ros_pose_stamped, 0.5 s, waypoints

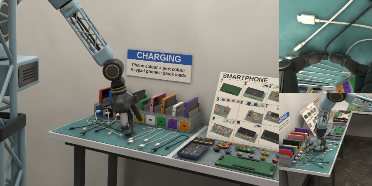R 626 -347 6, 6 -29 -96, 100 1 6, 19, tips 0 -22 157, 30 125 157, 0 20 159, -30 125 156. Camera -938 -542 495, 97 10 -20, 12 -99 5
pose: {position: {x: 0.6258, y: -0.3468, z: 0.0058}, orientation: {x: 0.701, y: 0.698, z: -0.080, w: 0.126}}
gripper: {position: 0.0185}
thumb: {thumb_x: 0.0000, thumb_y: -0.0217, thumb_z: 0.1575}
index: {index_x: 0.0303, index_y: 0.1250, index_z: 0.1568}
middle: {middle_x: 0.0000, middle_y: 0.0202, middle_z: 0.1595}
ring: {ring_x: -0.0303, ring_y: 0.1252, ring_z: 0.1565}

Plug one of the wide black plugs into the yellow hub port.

pose: {position: {x: 0.6260, y: -0.3464, z: 0.0050}, orientation: {x: 0.700, y: 0.698, z: -0.080, w: 0.126}}
gripper: {position: 0.0121}
thumb: {thumb_x: 0.0000, thumb_y: -0.0176, thumb_z: 0.1585}
index: {index_x: 0.0303, index_y: 0.1245, index_z: 0.1570}
middle: {middle_x: 0.0000, middle_y: 0.0162, middle_z: 0.1605}
ring: {ring_x: -0.0303, ring_y: 0.1251, ring_z: 0.1566}
